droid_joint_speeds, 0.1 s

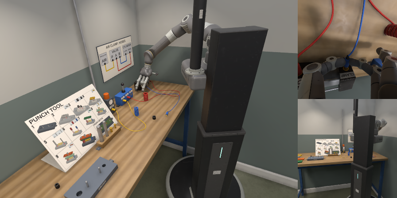R joints -6 78 46 79 -57 49 -111, 528 423 37, -17 24 -95, -88 39 26, 7, tips 0 -17 157, 30 94 176, 0 14 159, -30 94 176. Torso joints 960. Base. Camera -840 386 693, 87 0 -50, -3 -100 -6

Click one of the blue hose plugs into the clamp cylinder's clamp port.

[0.00, 0.00, 0.00, 0.00, 0.00, 0.00, 0.00, 1.00, 0.000, 0.020, -0.010, 0.000, 0.000, 0.000, 0.000, -0.030, -0.025, 0.000, 0.000, 0.000, 0.000, 0.000, 0.000, 0.00]
